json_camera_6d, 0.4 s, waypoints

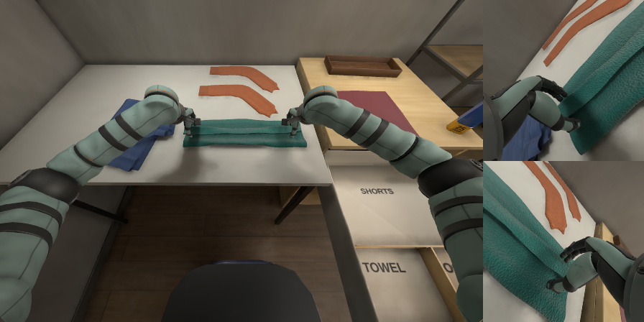R 181 -118 595, 0 55 84, 0 -84 55, 48, tips 13 9 104, 18 70 105, 3 70 106. L -183 -118 594, -1 56 83, 0 83 -56, 49, tips 13 -9 104, 18 -70 106, 3 -70 105. Base. Head 0 42. Camera 1233, 0 -54 -84
{"right": {"position": [0.181, -0.118, 0.595], "rotation": [-1.000, 0.003, -0.002, -0.004, -0.835, 0.550], "gripper": 0.048, "thumb": [0.013, 0.009, 0.104], "index": [0.018, 0.070, 0.105], "middle": [0.003, 0.070, 0.106]}, "left": {"position": [-0.183, -0.118, 0.594], "rotation": [1.000, 0.003, 0.005, 0.001, 0.831, -0.556], "gripper": 0.049, "thumb": [0.013, -0.009, 0.104], "index": [0.018, -0.070, 0.106], "middle": [0.003, -0.070, 0.105]}, "base": [0.000, 0.000, 0.000], "head": [-0.001, 0.732]}

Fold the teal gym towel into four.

{"right": {"position": [0.181, -0.116, 0.593], "rotation": [-1.000, 0.003, -0.003, -0.004, -0.842, 0.539], "gripper": 0.049, "thumb": [0.013, 0.008, 0.104], "index": [0.018, 0.070, 0.105], "middle": [0.003, 0.070, 0.105]}, "left": {"position": [-0.183, -0.115, 0.592], "rotation": [1.000, 0.003, 0.006, 0.001, 0.843, -0.538], "gripper": 0.049, "thumb": [0.013, -0.009, 0.104], "index": [0.018, -0.070, 0.105], "middle": [0.003, -0.070, 0.106]}, "base": [0.000, 0.000, 0.000], "head": [-0.001, 0.732]}
